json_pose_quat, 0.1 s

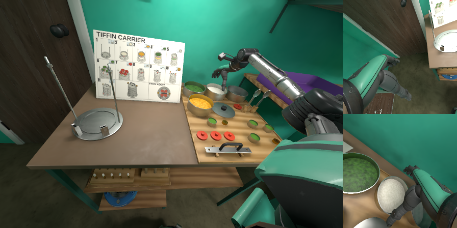R 551 -687 91, 0 1 -100, 87 -49 0, 96, tips 15 -32 111, 21 125 111, 4 126 112, -13 126 108, -30 122 88. L 458 244 247, 0 0 -100, -100 0 0, 96, tips 15 12 123, 21 -106 124, 4 -106 125, -13 -107 122, -28 -104 102. Base. Head -35 29. Camera 185 -52 392, 56 -50 -66, -56 -82 15
{"right": {"position": [0.551, -0.687, 0.091], "rotation": [0.003, -0.864, -0.503, -0.001], "gripper": 0.096, "thumb": [0.015, -0.032, 0.111], "index": [0.021, 0.125, 0.111], "middle": [0.004, 0.126, 0.112], "ring": [-0.013, 0.126, 0.108], "little": [-0.030, 0.122, 0.088]}, "left": {"position": [0.458, 0.244, 0.247], "rotation": [0.000, 0.707, -0.707, 0.000], "gripper": 0.096, "thumb": [0.015, 0.012, 0.123], "index": [0.021, -0.106, 0.124], "middle": [0.004, -0.106, 0.125], "ring": [-0.013, -0.107, 0.122], "little": [-0.028, -0.104, 0.102]}, "base": [0.000, 0.000, 0.000], "head": [-0.613, 0.513]}

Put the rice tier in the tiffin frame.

{"right": {"position": [0.549, -0.687, 0.086], "thumb": [0.015, -0.029, 0.113], "index": [0.021, 0.123, 0.113], "middle": [0.004, 0.124, 0.114], "ring": [-0.013, 0.124, 0.110], "little": [-0.029, 0.119, 0.090]}, "head": [-0.611, 0.513]}
